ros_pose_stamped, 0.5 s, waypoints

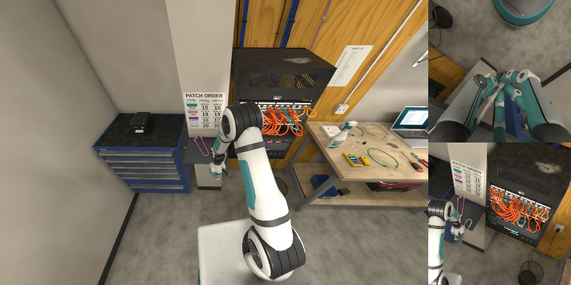R 530 78 944, 0 0 -100, 37 93 0, 10, tips 0 -12 147, 18 -6 145, 8 12 146, -7 10 142, -13 -5 142. Base. Camera 22 176 1813, 68 -10 -73, -15 -99 0
pose: {position: {x: 0.5299, y: 0.0777, z: 0.9442}, orientation: {x: 0.187, y: 0.982, z: 0.001, w: 0.001}}
gripper: {position: 0.0096}
thumb: {thumb_x: 0.0000, thumb_y: -0.0118, thumb_z: 0.1469}
index: {index_x: 0.0183, index_y: -0.0065, index_z: 0.1446}
middle: {middle_x: 0.0084, middle_y: 0.0121, middle_z: 0.1458}
ring: {ring_x: -0.0068, ring_y: 0.0098, ring_z: 0.1425}
little: {little_x: -0.0126, little_y: -0.0049, little_z: 0.1423}
base: {forward: 0.0000, left: 0.0000, turn_left: 0.000}

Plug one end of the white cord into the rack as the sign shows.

pose: {position: {x: 0.5281, y: 0.0778, z: 0.9793}, orientation: {x: 0.187, y: 0.982, z: 0.001, w: 0.001}}
gripper: {position: 0.0000}
thumb: {thumb_x: 0.0000, thumb_y: -0.0079, thumb_z: 0.1462}
index: {index_x: 0.0091, index_y: -0.0028, index_z: 0.1403}
middle: {middle_x: 0.0065, middle_y: 0.0097, middle_z: 0.1436}
ring: {ring_x: -0.0009, ring_y: 0.0015, ring_z: 0.1371}
little: {little_x: -0.0121, little_y: -0.0038, little_z: 0.1421}
